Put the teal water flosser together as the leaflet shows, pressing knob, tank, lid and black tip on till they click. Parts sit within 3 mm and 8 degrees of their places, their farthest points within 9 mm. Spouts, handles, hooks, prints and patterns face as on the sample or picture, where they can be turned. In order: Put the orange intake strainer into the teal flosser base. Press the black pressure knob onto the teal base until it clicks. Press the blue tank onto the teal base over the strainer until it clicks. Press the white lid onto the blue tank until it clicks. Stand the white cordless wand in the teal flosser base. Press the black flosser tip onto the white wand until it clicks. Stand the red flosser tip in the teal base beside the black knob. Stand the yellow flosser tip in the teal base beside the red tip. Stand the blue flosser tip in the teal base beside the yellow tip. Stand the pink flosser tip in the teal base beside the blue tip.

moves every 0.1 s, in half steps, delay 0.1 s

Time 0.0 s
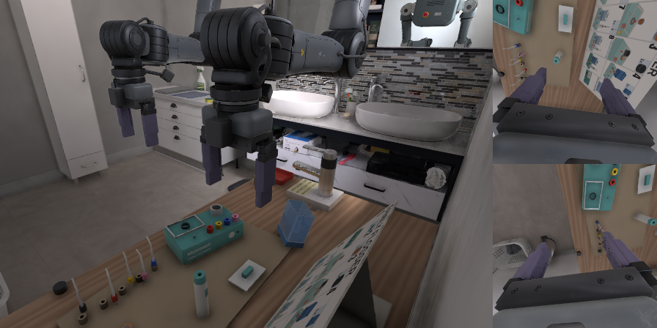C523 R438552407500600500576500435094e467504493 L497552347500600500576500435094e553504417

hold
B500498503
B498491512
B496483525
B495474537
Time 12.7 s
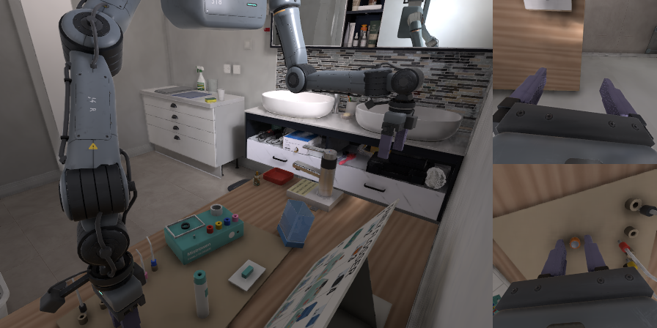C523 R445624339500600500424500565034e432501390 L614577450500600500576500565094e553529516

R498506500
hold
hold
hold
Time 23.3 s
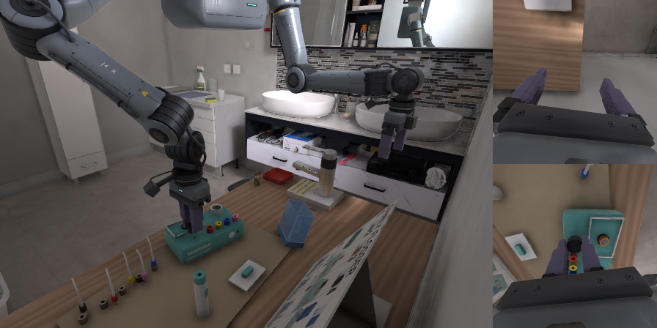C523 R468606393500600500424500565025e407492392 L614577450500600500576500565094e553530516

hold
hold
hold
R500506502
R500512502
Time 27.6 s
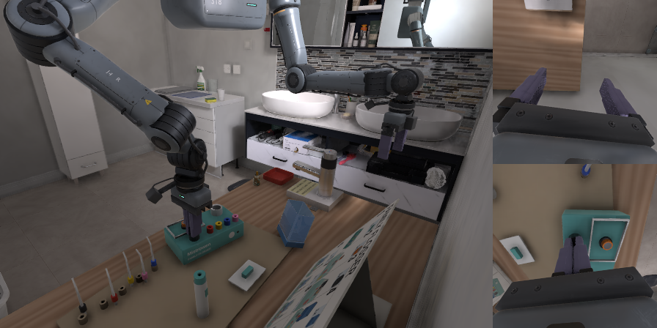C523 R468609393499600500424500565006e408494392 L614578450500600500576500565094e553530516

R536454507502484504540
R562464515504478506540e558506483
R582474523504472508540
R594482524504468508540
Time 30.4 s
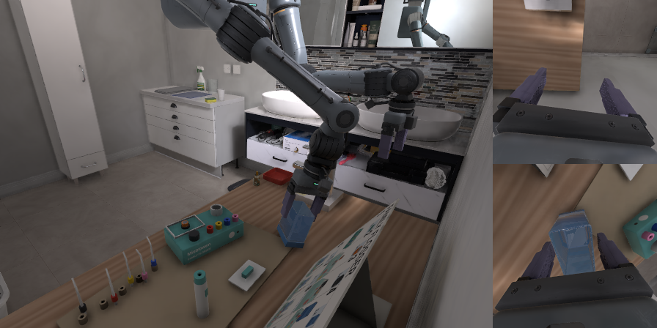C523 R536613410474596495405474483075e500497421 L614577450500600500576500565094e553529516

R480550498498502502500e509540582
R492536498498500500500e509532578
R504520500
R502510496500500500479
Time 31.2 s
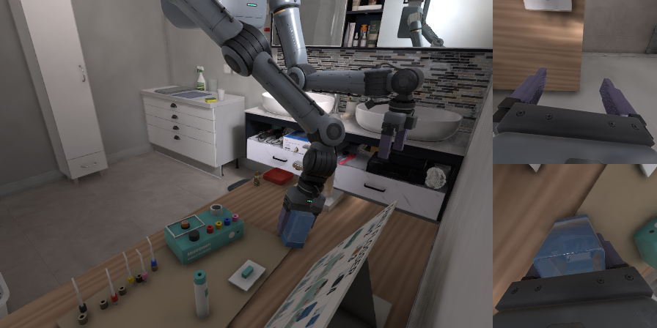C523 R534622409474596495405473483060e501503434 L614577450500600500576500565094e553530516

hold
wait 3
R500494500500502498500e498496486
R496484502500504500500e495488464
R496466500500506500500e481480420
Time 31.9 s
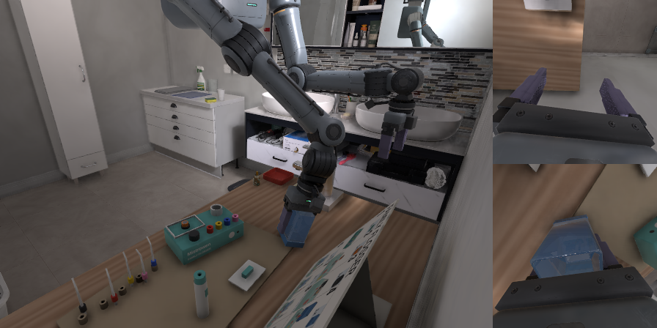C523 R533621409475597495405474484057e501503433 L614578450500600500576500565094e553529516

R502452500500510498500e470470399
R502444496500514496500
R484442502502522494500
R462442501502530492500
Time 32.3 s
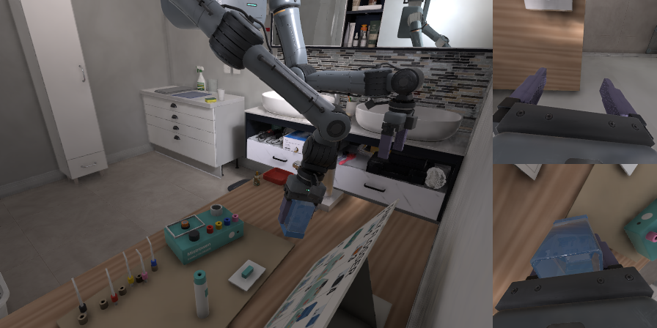C523 R533610409476597497403476493057e491495408 L614577450500600500576500565094e553530516

R438456495500534492500
R418474495500534492500
R406486496500534492500
R400492496500534492500
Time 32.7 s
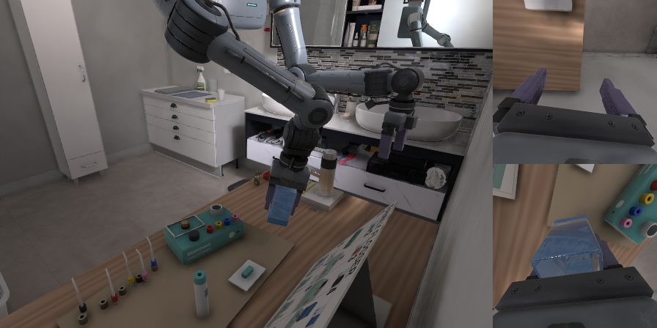C523 R518601408483598502403483518057e467493390 L614577450500600500576500565094e553530516

R400494496500534492500
R402492494498534492500
R402492492498534494500
R402492492498534494500e388478486
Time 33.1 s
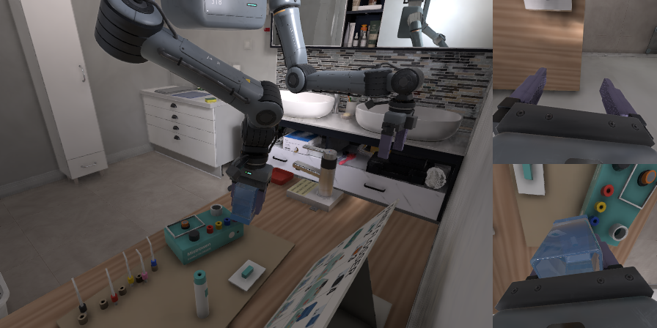C523 R496599407490599504410489543057e440491384 L614577450500600500576500565094e553530516

R402492492496534492500e388472492
R402494492496532492500
R404496492496532494500
R414500492494532494500
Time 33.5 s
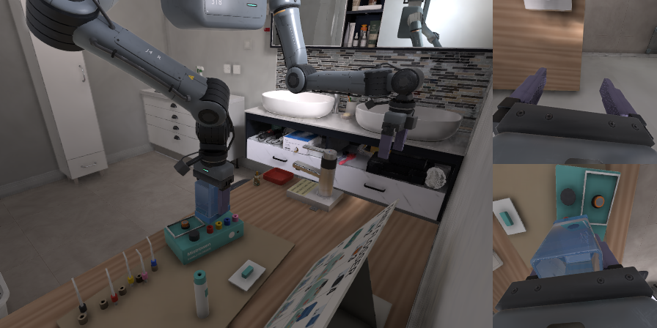C523 R474598406496600503424495565057e416485384 L614578450500600500576500565094e553530516

R434512495496526496500
R454522495496520498500
R478522498498512498500
R492518498498506498500
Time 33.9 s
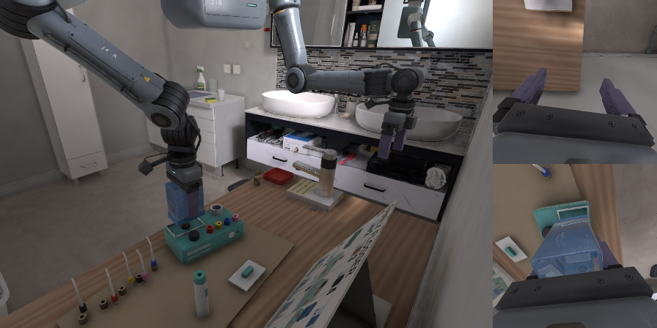C523 R461601405499600500438500578057e405483387 L614577450500600500576500565094e553530516

R498510498
hold
hold
R502512504510500502500
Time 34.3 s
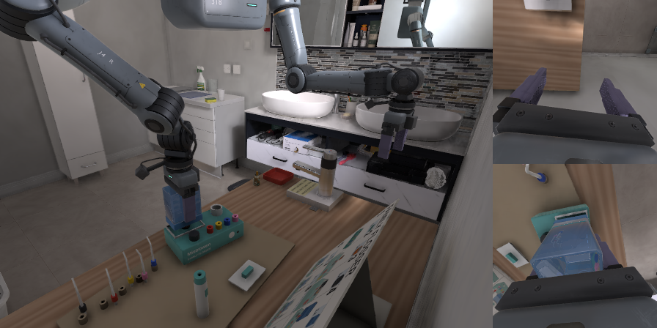C523 R460603404500600499439501579057e405483387 L614577450500600500576500565094e553530516

R504522506520500502500
R504518502
R500510498504500500500
R498506494
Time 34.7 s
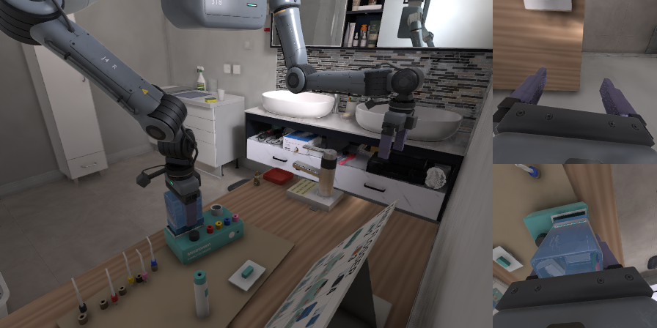C523 R461606405499600508439493579057e408485387 L614577450500600500576500565094e553530516

R498502492498500500500
R498504494490500500500
R498508502484500498500
R500506502488500498500
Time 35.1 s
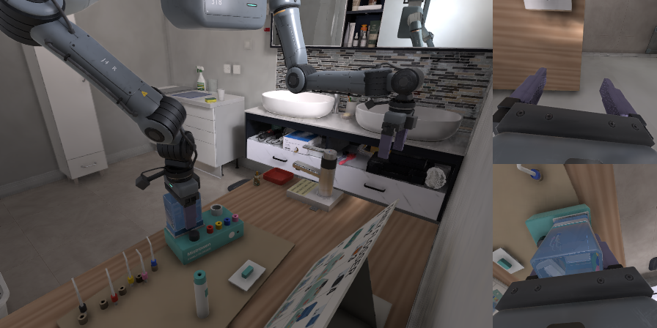C523 R460607404499600505439495579057e408485387 L614577450500600500576500565094e553530516

hold
hold
hold
R500508500500500500510
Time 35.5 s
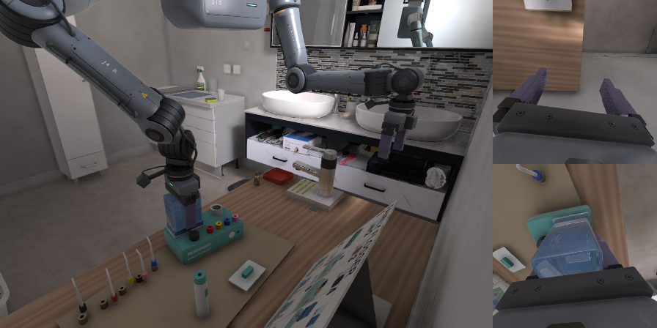C523 R460608404500600500439500579057e407486388 L614577450500600500576500565094e553530516

R500518500
R500524500
R500530500
R500532500
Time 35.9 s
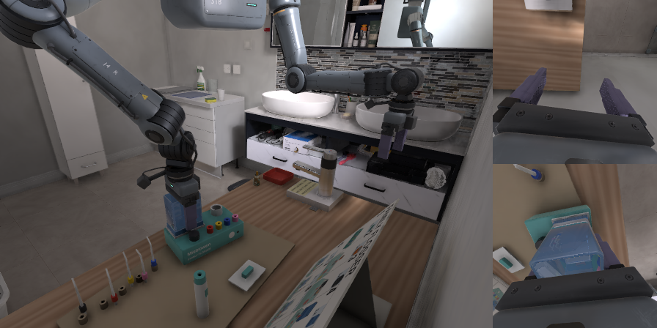C523 R460609404500600500439501579067e408487388 L614578449500600500576500565094e553529516

hold
hold
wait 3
R500506500e508498496
R500480500
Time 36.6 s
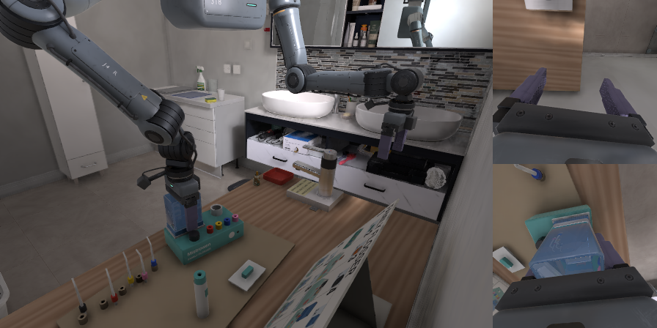C523 R460609404501600499439501579067e408486388 L614578449500600500576500565094e553530516

R500454500
R498436498
R498430500
R502424500
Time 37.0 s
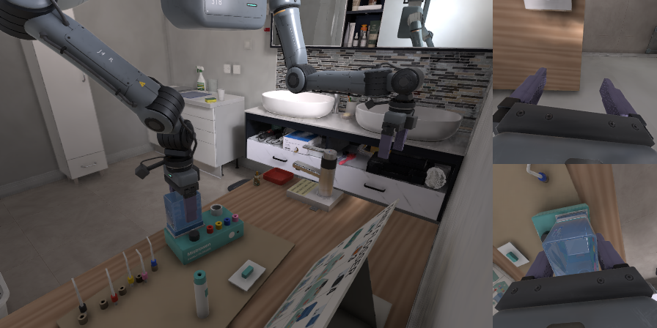C523 R460600404500600500439500579067e405482387 L614577450500600500576500565094e553530516

R500416502
R502414500500500500461
R510428492500498502500
R522450484500496502500
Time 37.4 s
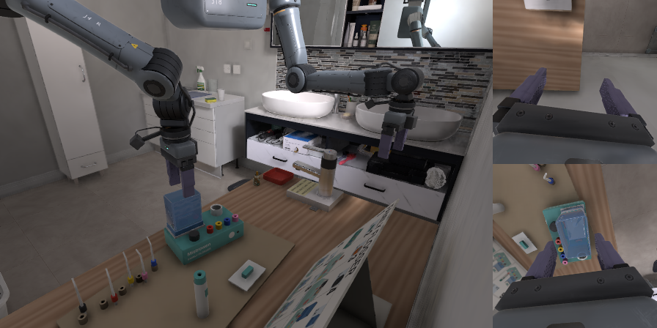C523 R460582404500600500439500579067e399473387 L614577450500600500576500565094e553529516

R541488473500492500500e534500483
R555524461500490500500
R565546453500490500500
R569558451500488500500
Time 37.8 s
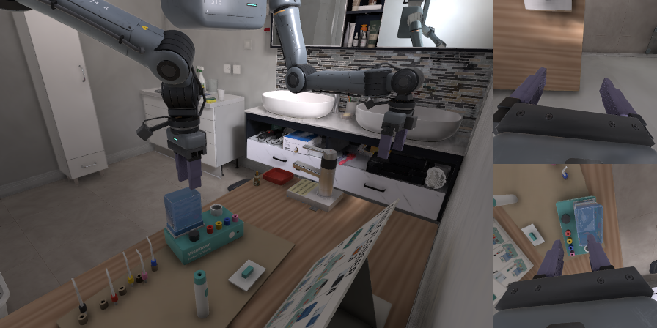C523 R471579397500600500434500575029e409475382 L614577450500600500576500565094e553529516

R571562449500486500500
R573562449500486500500
R571562449500488500500
R569564449500488498500
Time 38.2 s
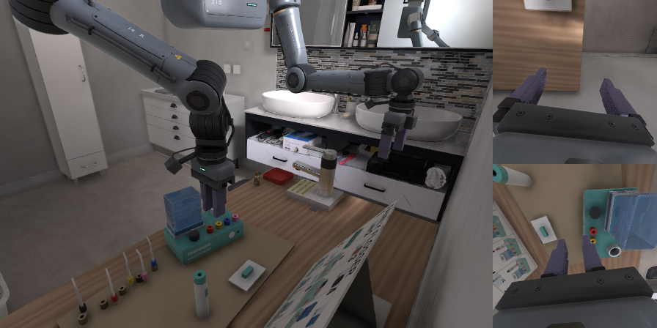C523 R486593385499600500427499568028e427484381 L614577450500600500576500565094e553529516

R565564451498488498500e584532508
R557566457498490500500e586530514
R543564467498492500500
R526558478
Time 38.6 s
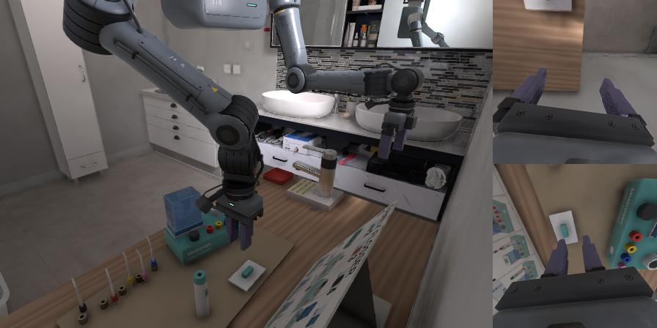C523 R500608375500600500421500561028e445492384 L614577450500600500576500565094e553530516

R510544490500498500500
R502528496
R500512498
hold
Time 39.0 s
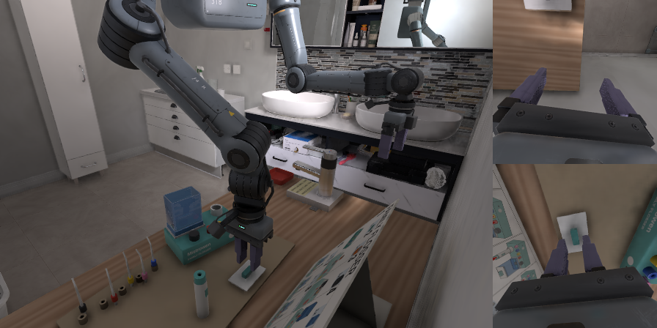C523 R502616373500600501420499560028e451496387 L614577450500600500576500565094e553530516

R498500500
hold
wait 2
R498508500
R498516500
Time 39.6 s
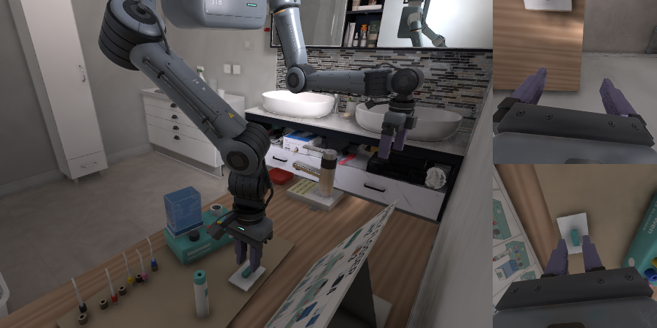C523 R502616373500600500420500560028e450496387 L614577450500600500576500565094e553530516

R500524502498500500500
R502526500
R500520500
R498512500500500500472
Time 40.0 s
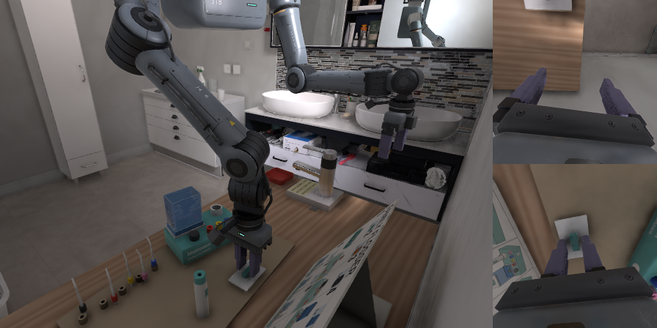C523 R502621373500600499420500560028e452498389 L614577450500600500576500565094e553530516

R500506500
hold
R500502500
hold
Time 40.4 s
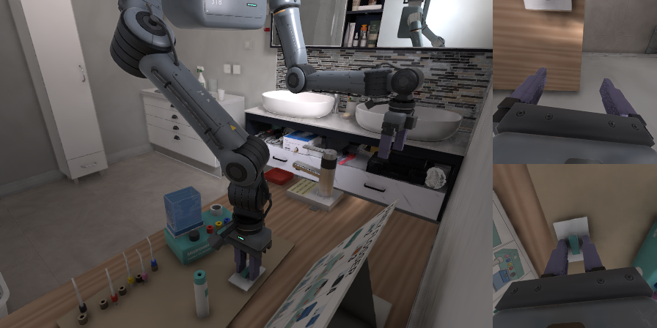C523 R502623373500600499420500560015e453499390 L614577450500600500576500565094e553530516

hold
hold
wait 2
R500492500
R500478500
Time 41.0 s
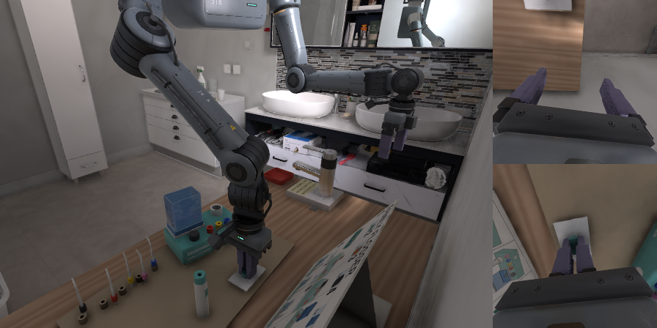C523 R502622373500600499420500560012e453499390 L614578450500600500576500565094e553530516

R502454498
R500434500
R496418502
R490410506502502500500
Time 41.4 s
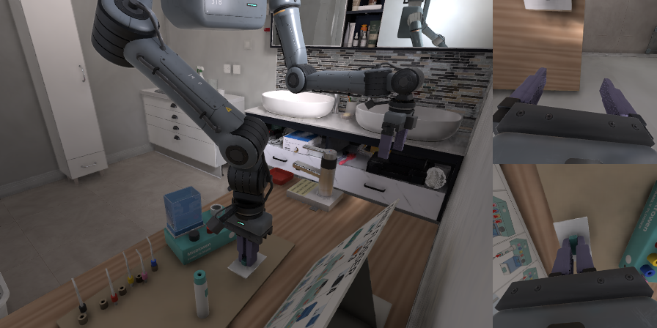C523 R502609374500600499420500560012e445492384 L614577450500600500576500565094e553530516

R476416518502506500500e446452473
R457428531500508500500
R439444545500510502500
R427454553502512502500
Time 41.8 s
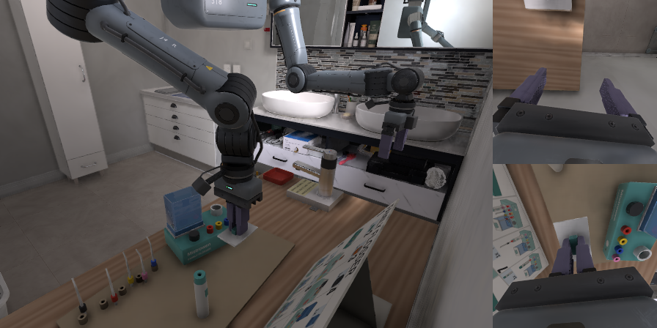C523 R493592380500600499424501565012e431483380 L614577450500600500576500565094e553529516

R423458557502514500500
R423458557500514500500
R423460559500514500500
R423462559502514500500
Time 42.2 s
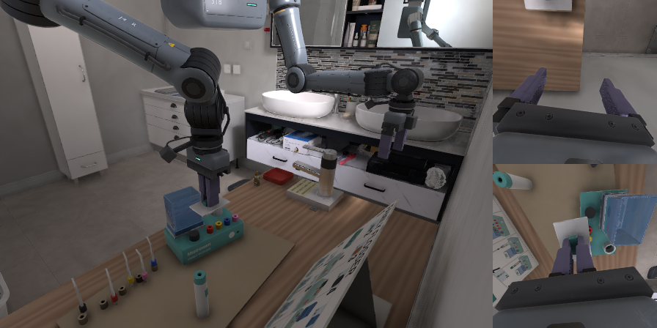C523 R476582393500600499431501573012e412477382 L614577450500600500576500565094e553529516

R427468553502512500500
R435480545500512500500
R453502535500508500500
R472520523502504500500e488498508
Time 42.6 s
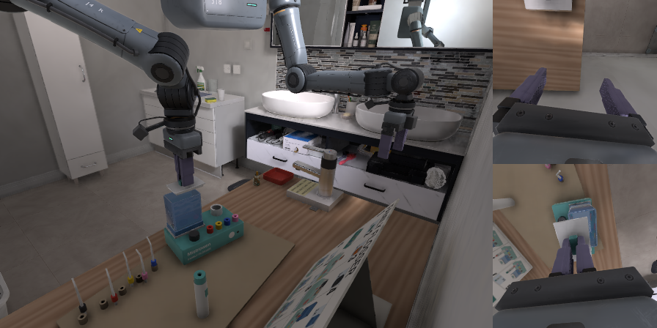C523 R463578402500600499438501578012e401472385 L614577450500600500576500565094e553529516

R488526510
R498522500500502500500
R500512500
hold
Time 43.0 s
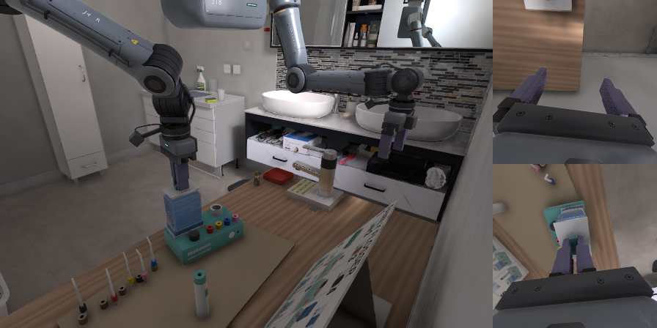C523 R460583405500600500439500579012e399473386 L614577450500600500576500565094e553530516

hold
R500502504510500502500
R500506506520500502500
R502506500514500502500
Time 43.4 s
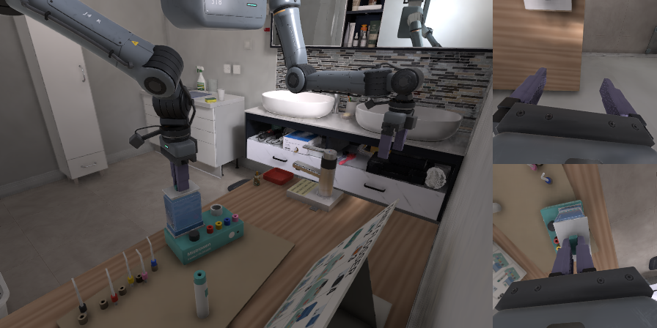C523 R460583405499600505439496579012e400473386 L614578450500600500576500565094e553530516

R500506498
R500504494
R500502492498500498500
R500504494490500498500
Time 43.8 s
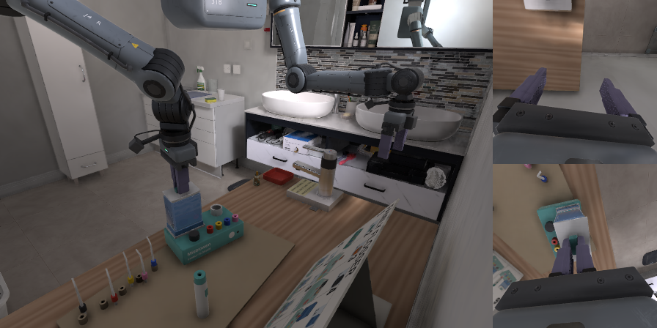C523 R460584404499600509439493579012e400474386 L614577450500600500576500565094e553530516

R498510500482500498500
R500508500486500498500
hold
hold
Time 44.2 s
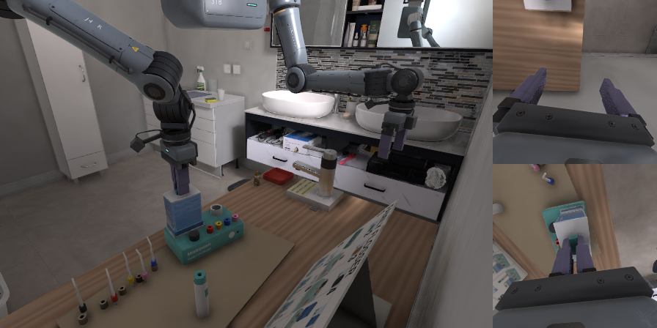C523 R460586404500600500439500579012e400474387 L614578450500600500576500565094e553530516

hold
R500508500500500500511
R500516500
R500524500
R500532500
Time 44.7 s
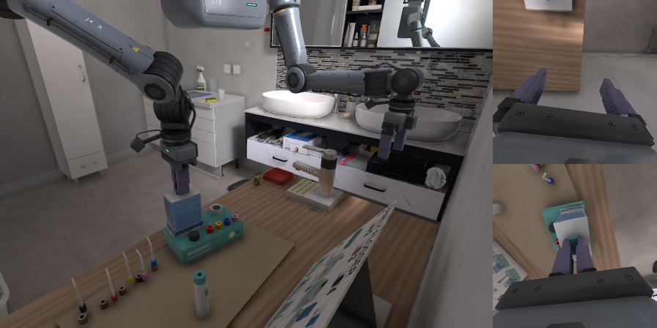C523 R460586404500600500439500579012e400475387 L614577450500600500576500565094e553529516

R498528504
hold
hold
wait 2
R498504506
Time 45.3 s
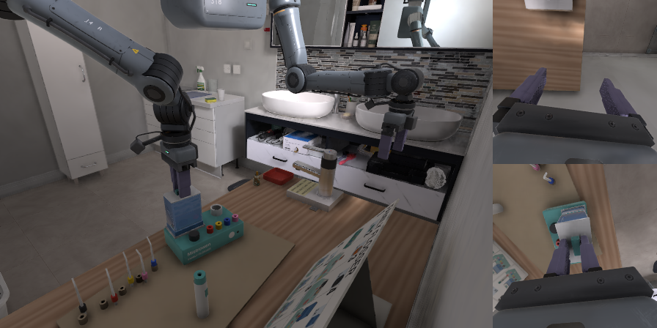C523 R461586404500600500439500579022e400475387 L614578449500600500576500565094e553529516

R498480504
R498452502
R502436492498500500518
R508446478500504500500
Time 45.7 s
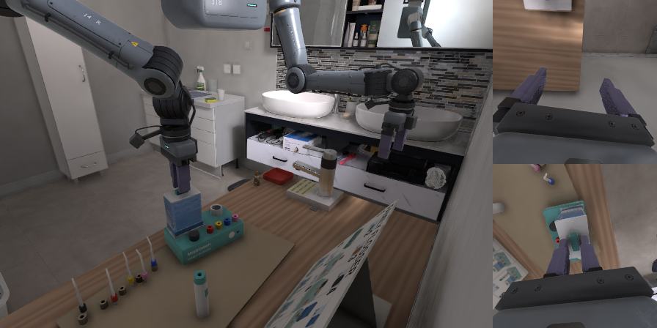C523 R460581404500600500439500579023e399473387 L614578450500600500576500565094e553530516

R515466462500508500500
R521494440500512500500
R527520422500514500500e528504487
R532534413500516500500e540510483
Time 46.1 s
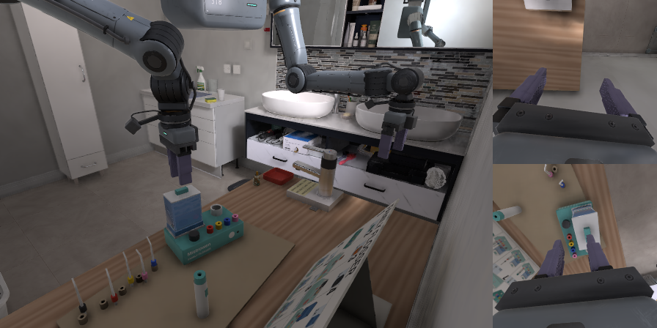C523 R464575393500600500445500583041e401470385 L614577450500600500576500565094e553530516

R534538409500516500500
R532540409500516500500
R532542411500516500500
R534540409500516500500
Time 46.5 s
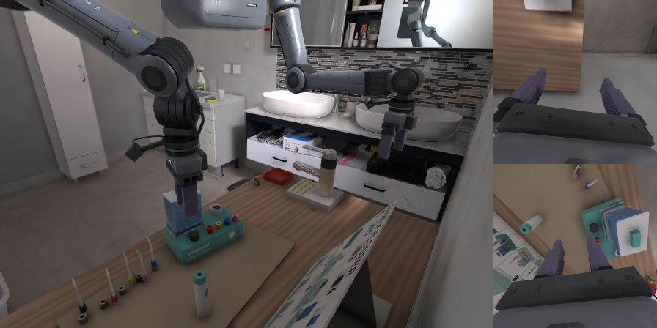C523 R470582376500600500454500589041e408473382 L614577450500600500576500565094e553530516

R532540411498516500500
R527538420498516500500
R523534434498512500500
R515524454498508500500
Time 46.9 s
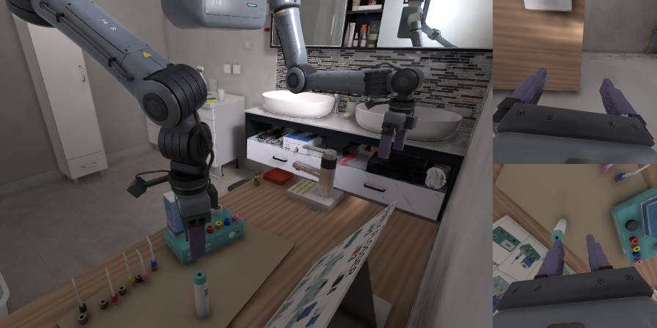C523 R477592354500600500467500594041e424481380 L614577450500600500576500565094e553530516

R508516474
R502508488500502500500
hold
hold
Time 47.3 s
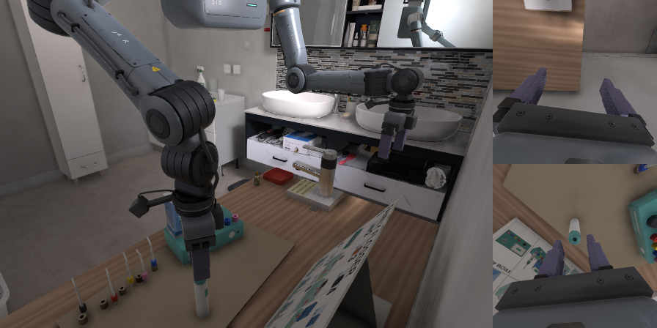C523 R479595349500600500469500595041e428482380 L614577450500600500576500565094e553530516

hold
R500512500
R500524500
R500538502
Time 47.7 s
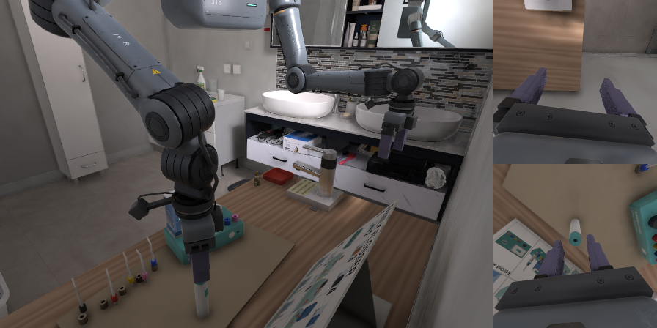C523 R479597349500600500469500595041e428483380 L614577450500600500576500565094e553530516

R500546502
R500536500498500500500
R500522500498500500477
R500510498
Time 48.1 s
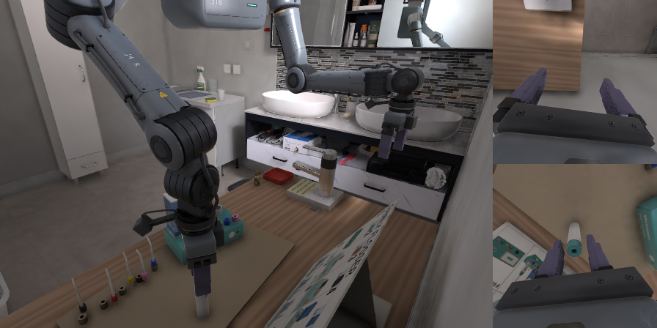C523 R479605349500600499469500595041e433488382 L614577450500600500576500565094e553530516

R502504500
hold
hold
hold
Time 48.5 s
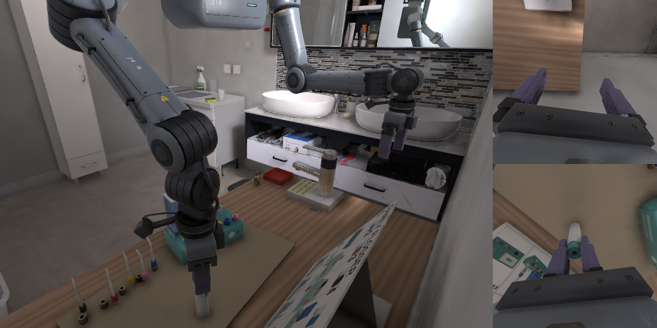C523 R479606349500600499469501595023e433488382 L614577450500600500576500565094e553530516

hold
R498500500500500500494
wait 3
R500492500e502486494
R500480504500496500500e494482492
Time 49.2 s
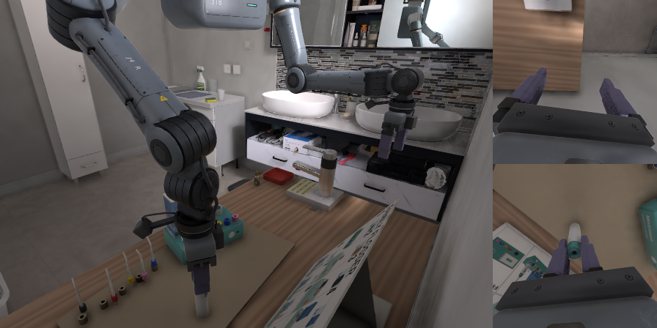C523 R479606349500600499469501595023e433487382 L614577450500600500576500565094e553530516

R502464514500490500500
R499456532500482500500
R499456554500474500500
R501460574502468500500
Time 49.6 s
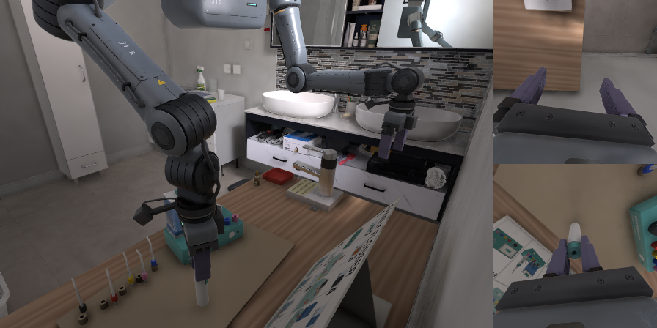C523 R479599353500600499462501592023e428483380 L614577450500600500576500565094e553529516

R500466592502464500500
R500470598500462500500
R498472600500462500500
R500472598502464500500
